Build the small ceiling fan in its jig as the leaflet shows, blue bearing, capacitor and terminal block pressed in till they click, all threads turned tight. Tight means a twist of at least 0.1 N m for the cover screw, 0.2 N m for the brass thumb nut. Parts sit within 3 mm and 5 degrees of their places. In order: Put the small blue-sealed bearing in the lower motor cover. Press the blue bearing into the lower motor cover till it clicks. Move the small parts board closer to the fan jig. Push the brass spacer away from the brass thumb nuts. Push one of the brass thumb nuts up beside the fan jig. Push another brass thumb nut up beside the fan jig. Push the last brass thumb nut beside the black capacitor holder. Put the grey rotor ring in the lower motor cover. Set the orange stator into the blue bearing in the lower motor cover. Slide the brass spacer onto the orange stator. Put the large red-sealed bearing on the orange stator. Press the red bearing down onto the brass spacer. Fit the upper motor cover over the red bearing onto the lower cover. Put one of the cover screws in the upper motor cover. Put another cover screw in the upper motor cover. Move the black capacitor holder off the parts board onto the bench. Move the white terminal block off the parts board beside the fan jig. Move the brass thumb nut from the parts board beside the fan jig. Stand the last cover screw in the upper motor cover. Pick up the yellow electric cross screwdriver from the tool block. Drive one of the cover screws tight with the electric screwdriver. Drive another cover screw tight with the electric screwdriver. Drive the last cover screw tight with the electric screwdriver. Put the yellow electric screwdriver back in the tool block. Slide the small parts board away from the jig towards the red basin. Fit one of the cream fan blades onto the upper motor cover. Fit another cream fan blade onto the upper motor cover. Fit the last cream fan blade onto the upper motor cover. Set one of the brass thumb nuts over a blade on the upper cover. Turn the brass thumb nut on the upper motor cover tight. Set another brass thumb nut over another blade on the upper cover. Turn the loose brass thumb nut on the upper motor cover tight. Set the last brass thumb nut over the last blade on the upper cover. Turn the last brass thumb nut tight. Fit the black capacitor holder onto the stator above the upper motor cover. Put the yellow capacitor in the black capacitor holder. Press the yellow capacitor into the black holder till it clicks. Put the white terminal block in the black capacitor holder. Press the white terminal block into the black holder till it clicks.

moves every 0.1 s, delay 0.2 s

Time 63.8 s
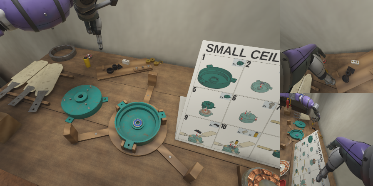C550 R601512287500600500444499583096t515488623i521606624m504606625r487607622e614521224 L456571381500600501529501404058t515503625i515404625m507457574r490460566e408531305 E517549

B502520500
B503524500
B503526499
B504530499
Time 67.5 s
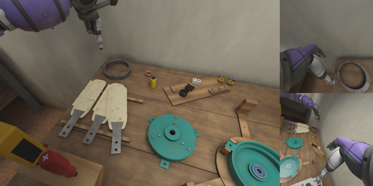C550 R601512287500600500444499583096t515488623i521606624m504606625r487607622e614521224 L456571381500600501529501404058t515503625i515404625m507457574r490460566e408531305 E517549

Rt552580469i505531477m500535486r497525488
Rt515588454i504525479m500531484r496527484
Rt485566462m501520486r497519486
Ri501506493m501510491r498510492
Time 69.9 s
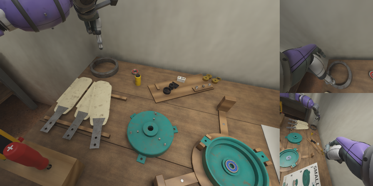C550 R601512287500600500444499583000t533578594i528606624m506540564r490538558e614521224 L456571381500600501529501404058t515503625i515404625m507457574r490460566e408531305 E517549

Ri500504497
Ri501504497
Ri501504497
Ri501504497
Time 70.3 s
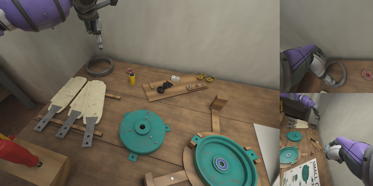C550 R601512287500600500444499583000t533578594i528606624m506540564r490538558e614521224 L456571381500600501529501404058t515503625i515404625m507457574r490460566e408531305 E517549

Ri501504497
Ri500504497
Ri500504497
Ri500504497
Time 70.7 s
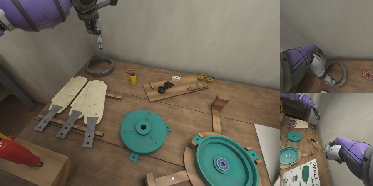C550 R601512287500600500444500583000t533578594i528606624m506540564r490538558e615521224 L456571381500600501529501404058t515503625i515404625m507457574r490460566e408531305 E517549

Ri501504497
Ri501504497
Ri501504497 Lt501499500i500498500
Lt522487501i501488497m499499510r500500503
Ri500504497 Lt550459492i505472489m498483537r499498522
Ri500504497 Lt556433474i508464480m497436549r496466551
Ri500504497 Lt530419456i509468478m499402523r493413540
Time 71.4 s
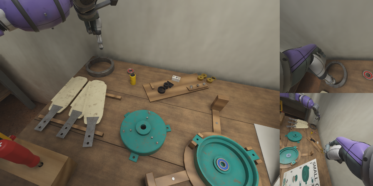C550 R601512287500600500444500583000t533578594i528606624m506540564r490538558e615521224 L456571381500600501529501404057t520500625i515400624m506457577r490460567e408531305 E517549

Ri501504497 Lt494431458i507482485m500409489r494403509
Ri501504497 Lt481459474
Ri501504497 Li502497497m500489492
Lt491497501i501503503m500515511
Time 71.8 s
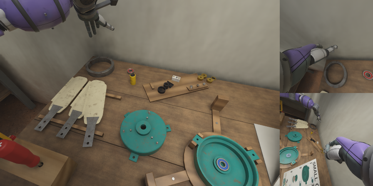C550 R601512287500600500444500583000t533578594i528606624m506540564r490538558e615521224 L456571381500600501529501404038t574415585i525361602m504364617r484383618e408531305 E517549

Lt493507510i502511510m500562521r501532517
Ri500504497 Lt488515515i502523518m501600490r505585507
Ri500504497 Lt480520514i502526517m501588448r507598465
Lt481516510m502546443r505564439
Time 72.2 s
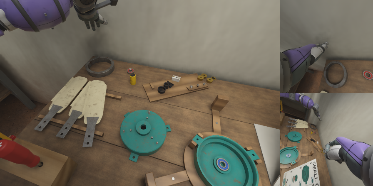C550 R601512287500600500444500583000t533578594i528606624m506540564r490538558e615521224 L456571381500600501529501404017t556400580i527363604m504373621r483367608e408531305 E517549

Ri501504497 Lt487509504i500510505
Ri501504497 Lt495503500
Ri501504497 Lt499502500m500499494r500499495
L503501499500501500500
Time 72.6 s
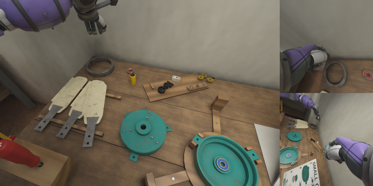C550 R601512287500600500444500583000t533578594i528606624m506540564r490538558e615521224 L456571381500600501529501404000t534420595i529389621m506461570r490463564e408531305 E517549

Ri500504497 L511502496500503500500t500501500
Ri500504497 L523504492501506500500
Ri500504497 L536506488502510500500
Ri501504497 L547509484502513500500
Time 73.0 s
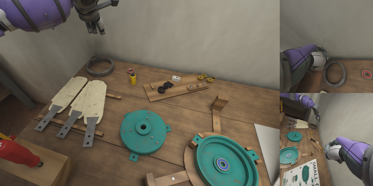C550 R601512287500600500444500583000t533578594i528606624m506540564r490538558e615521224 L458571381500600501527501404000t533422595i529390622m506460564r490462559e409531305 E517549

Ri501504497 L552509482502514500500e517503509
Ri501504497 L552509482502514500500e518501509
Ri501504497 L552509481502515500500
Ri500504497 L552509481502515500500
